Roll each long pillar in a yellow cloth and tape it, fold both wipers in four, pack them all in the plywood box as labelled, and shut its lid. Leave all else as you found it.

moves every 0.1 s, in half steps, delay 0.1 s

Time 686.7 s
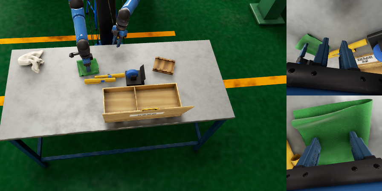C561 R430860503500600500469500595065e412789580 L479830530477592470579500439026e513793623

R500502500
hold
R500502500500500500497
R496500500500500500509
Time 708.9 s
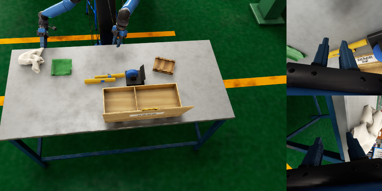C561 R343868548503551414502414450052e407793605 L479830530477592470579500439026e513793623

R501492497
R501492497500500500493
R500494496
R500494496500500500493
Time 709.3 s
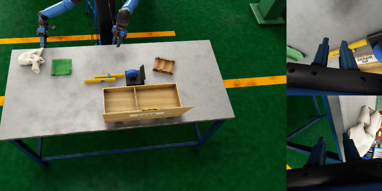C561 R343867547503550414502414450038e407793605 L479830530477592470579500439026e513793623

R500492496
R500492496500500500493
R500492496
R501492497500500500493
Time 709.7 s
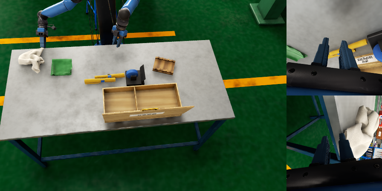C561 R343865546503550414502414450024e408793605 L479830530477593470579500439026e513793623

R501494497
R501494497500500500493
R500492496
R500492496498500501491
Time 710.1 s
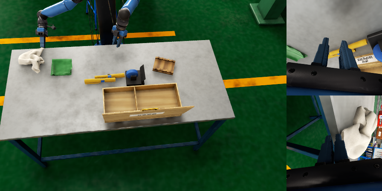C561 R343863546503551414502414449009e409793605 L479830530477592470579500439026e513793623

R500492496
R501494497500500500500
R501494497
R501494497
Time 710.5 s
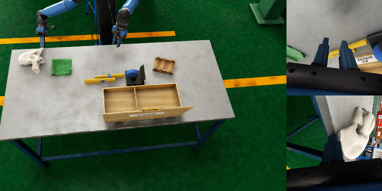C561 R343862545503550414502414450000e410793605 L479830530477593470579500439026e513793623

R499496498
hold
hold
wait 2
R501494502
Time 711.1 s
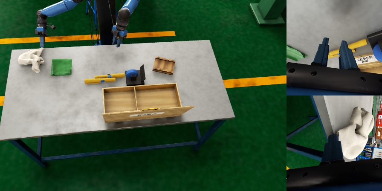C561 R343862545503550414502414450000e410793605 L479830530477593470579500439026e513793623

R499490503
R500486504
R500482504
R500482504
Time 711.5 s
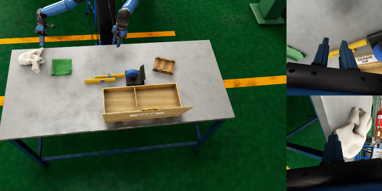C561 R343859545503550414502414450000e412792605 L479830530477593470579500439026e513793623

R501484502
hold
R500498500
hold
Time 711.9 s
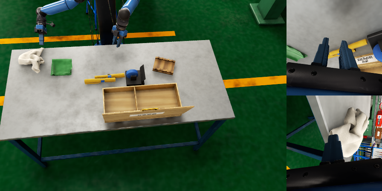C561 R343857546503550414502414450000e413792605 L479830530477593470579500439026e513793623

hold
R498498501500500500520
R498498501500500500538
R499504503
R501510506500500500540
R500514509500500500540
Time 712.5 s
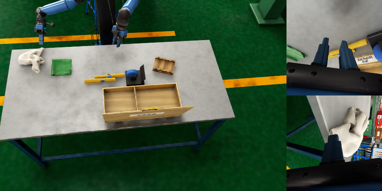C561 R343857546503550414502414450012e412792605 L479830530477592470579500439026e513793623

R499516512500500500540
R501518511500500500536
R500518509
R500516509
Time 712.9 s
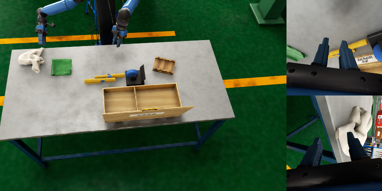C561 R343861548503550413502413450069e410793605 L479830530477593470579500439026e513793623

R499512507
R498508505
R499504503
R501502502
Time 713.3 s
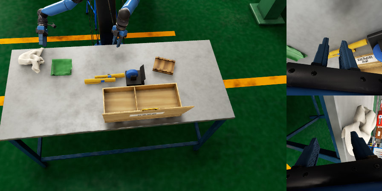C561 R342863550503550413502413450070e409793605 L479830530477592470579500439026e513793623

hold
hold
R496500497
R490500494
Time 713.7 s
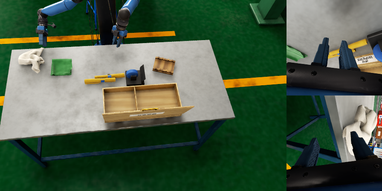C561 R342864550503550414502414450070e409793605 L479830530477592470579500439026e513793623

R485498490
R483498486500500500503
R482498484
R483498486500500500505
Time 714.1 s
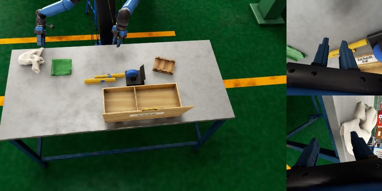C561 R339863547503550414502414450072e405793605 L479830530477592470579500439026e513793623

R485500485
R486502483
R488508482
R489510483500500500503
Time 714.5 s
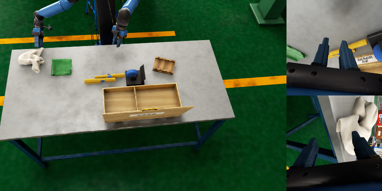C561 R336864543503550414502413450075e401792604 L479830530477592470579500439026e513793623

R491514487
R496516493
R498514496
R497512499
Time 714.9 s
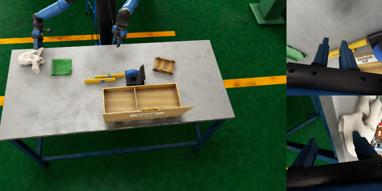C561 R334868541503550413502413450078e397792603 L479830530477593470579500439026e513793623

R500510500
R500508500
R500506500
R500504500
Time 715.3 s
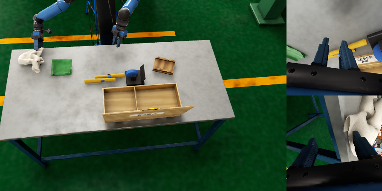C561 R334869541503550413502413450078e396792603 L479830530477592470579500439026e513793623

hold
hold
R499502503
R499502507
R499502512
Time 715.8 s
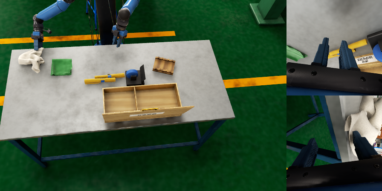C561 R334870542503550413502413450078e395792603 L479830530477592470579500439026e513793623

R500502513
R499502514
R500502516
R500502516
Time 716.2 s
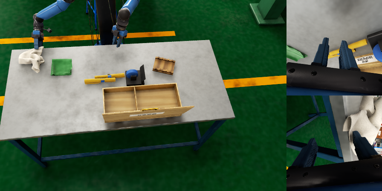C561 R334870545503550413502413450078e395792603 L479830530477592470579500439026e513793623

R500502513
R499502512
R500502509
hold
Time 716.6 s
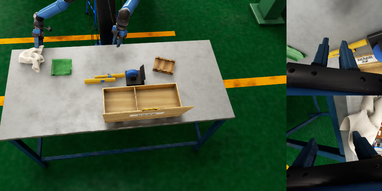C561 R334870547503550413502413450078e396792604 L479830530477592470579500439026e513793623

hold
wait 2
R501496497500500500492
R502490495500500500484
R501488493
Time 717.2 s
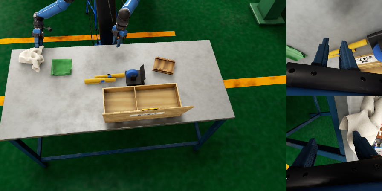C561 R334869547503550414502413450078e397792604 L479830530477592470579500439026e513793623

R501488490500500500477
R501488490
R501488490500500500494
R501490488
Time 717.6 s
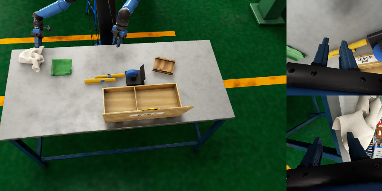C561 R334866545503550414502413450049e399792604 L479830530477592470579500439026e513793623

R501490488500500500490
R500488491
R499488494500500500491
R501488497
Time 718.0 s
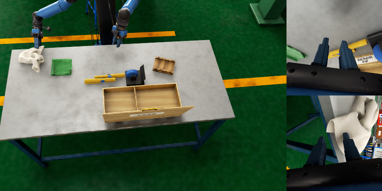C561 R334864543503550414502414450032e400792604 L479830530477593470579500439026e513793623

R501490502500500500491
R500492504
R500492504500500500492
R500494504
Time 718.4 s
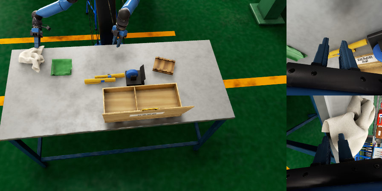C561 R334862543503550414502414450014e401792604 L479830530477592470579500439026e513793623

R500496504500500500487
R500496504
R500496504
R499498503
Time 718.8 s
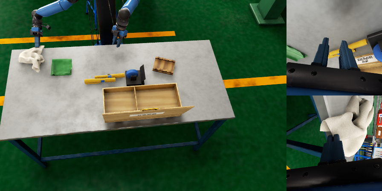C561 R334861544503551414502414450002e402793604 L479830530477592470579500439026e513793623

hold
hold
hold
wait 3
R500484496505500504500 L501496497499506498500
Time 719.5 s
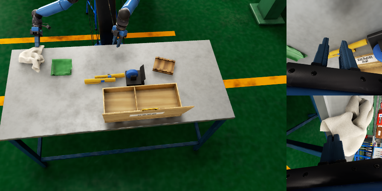C561 R334861544503550414502414450002e402793604 L479830530477592470579500439026e513793623

R498466488510500510500 L502492495495510496500
R498452479516500516500 L503488494490512494500
R498440471518500520500 L503486494487516493500
R497434470519496522500 L502484492487518493500
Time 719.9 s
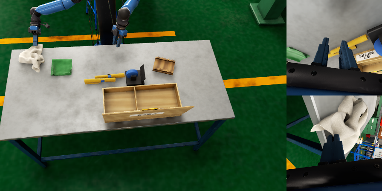C561 R334851540497560420511421440002e410793605 L479828529478591466573492432026e513793624

R495434469518494524500 L502484492487518493500
R493438465519494526500 L500484491486518491500
R493442465518494524500 L500484491486518491500
R491440466518494524500 L501484490486520491500
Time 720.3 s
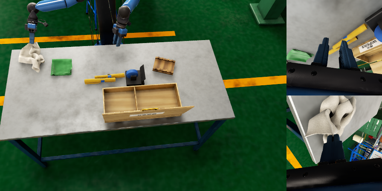C561 R332837532488569429528434431002e412792607 L480824527478589460562481424026e513793625

R492440468518492524500 L503486489487518493500
R494440472518490524500 L503486489487518493500
R496440475516488525500 L501484490486518491500
R497438477513486525500 L501484490486518491500
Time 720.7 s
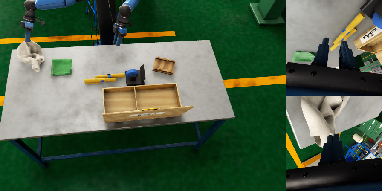C561 R331824526478575437544450425002e409793607 L480821524477586454549469418026e513793625

R497438477512482523500 L499486489487518493500
R498438479514480522500 L499486489489518501500
R498438480514482522500 L499484489490516507500
R499440482512482523500 L499484489493516513500
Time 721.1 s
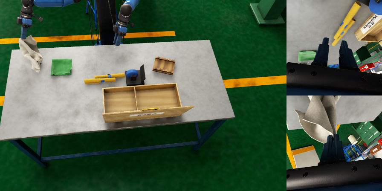C561 R330810521473577442561467428002e404793603 L480818522471582451537462415026e513793626

R499440482512482523500 L496484488492516515500
R499442482512482523500 L496484488493516517500
R499442482512482523500 L497484490493516517500
R500444484512480523500 L496484488493516517500
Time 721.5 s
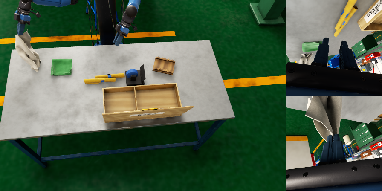C561 R330797517467577445575485435002e399792598 L479814520455575451531462413026e513793625

R503446485511480524500 L494486489493514517500
R503448485510478522500 L496484488492514515500
R505448484509478520500 L496484488492516515500
R506448485507478521500 L496484488493516517500
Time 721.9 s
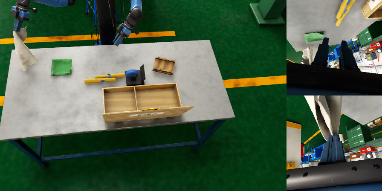C561 R331786514464575445585504448002e395791592 L478811517441566453526461412026e513793622

R508448485507478521500 L496486488493516517500
R510452485509476520500 L498484488493516517500
R510452485508476523500 L498484488493516517500
R513454486508478523500 L498484488492516515500
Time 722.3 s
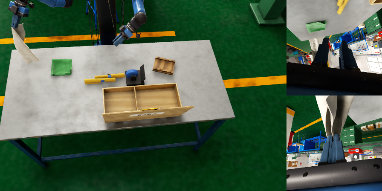C561 R333775511461572443591521465002e392790587 L478808514427555458520459411026e513792616

R514456488509480520500 L497486490494514515500
R510464490507482517500 L498488492496512514500
R506474494504486512500 L499492494496510509500
R504488498 L500494496
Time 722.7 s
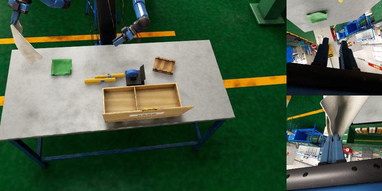C561 R336767509460570441591534478002e390788583 L477805512419546464516457411026e514792612

R500496500501498502500
hold
hold
R509498495502494504500
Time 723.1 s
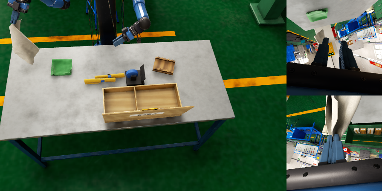C561 R336767509460570441591535479002e389788583 L477805512419546464515457411026e514792611

R520496491502488508500
R531494486504482512500
R540494481508478514500
R544494481509474516500
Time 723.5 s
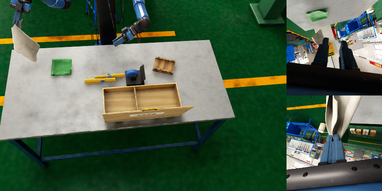C561 R342766506462569438590543492002e391789582 L477805512419546464515457411026e514792611

R542494482507474517500
R543494483507474517500
R543494483508474514500
R543496483508474514500
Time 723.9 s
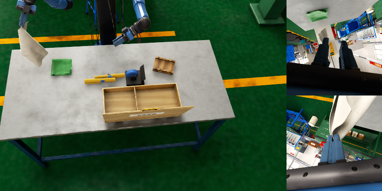C561 R351765502466568435584553512002e394789582 L477805512419546464515457411026e514792611

R543496483507472517500
R543496486507472517500
R543496488508474514500
R545498487508474514500
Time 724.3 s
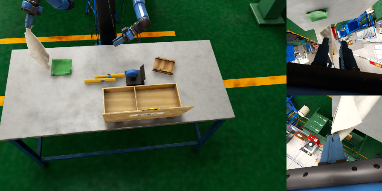C561 R361764498471568433572562531002e396789581 L477805512419546464515457411026e514792611

R543498488507474517500
R543500491507476517500
R543500491508476519500
R543500491506476519500
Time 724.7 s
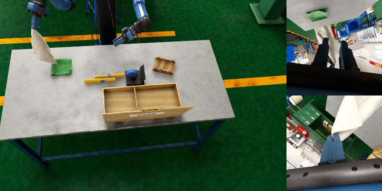C561 R370764496475568431556568547002e399789580 L477805512419546464515457411026e514792611

R543498491506478519500
R541498492506478519500
R541500492507476521500
R539500492507476521500
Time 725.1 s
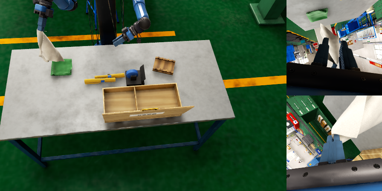C561 R380764494476568430536573558002e402789580 L477805512419546464515457411026e514792611

R539500492506478519500
R541500492504478520500
R542500493504478520500
R544500492506476519500
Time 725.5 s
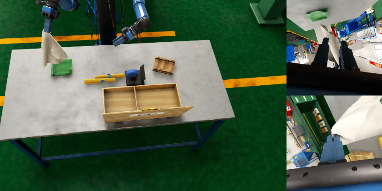C561 R389764492478567429514574566002e405789581 L477805512419546464515457411026e514792611

R544500492507476521500
R545500494507478521500
R547500495506478519500
R549500494506478519500
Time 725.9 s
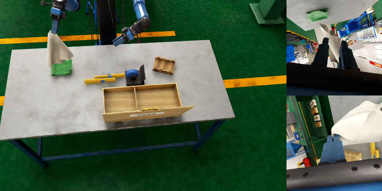C561 R399764491479567429490571570002e408789580 L477805512419546464515457411026e514792611

R552502495505476518500
R558502498503472510500
R563502502500470504500
R567500507500470500500
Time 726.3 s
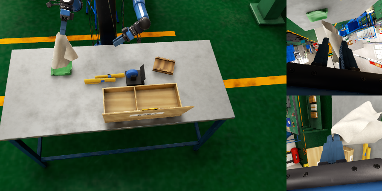C561 R411765490488567427470568567002e411789580 L477805512419546464515457411026e514792611

R567500511499470498500
R556500511499476498500
R543500508500482500500
R523500505
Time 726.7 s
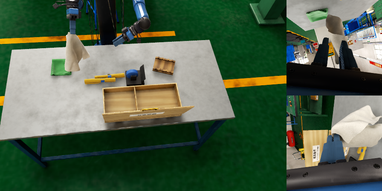C561 R424765492501567426459568561002e412790582 L477805512419546464515457411026e514792611

hold
hold
hold
hold
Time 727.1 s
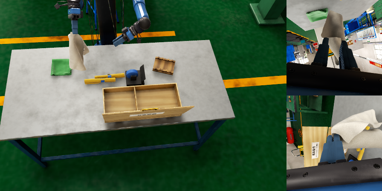C561 R425765493502567426458568560002e412790582 L477805512419546464515457411026e514792611

hold
hold
hold
hold
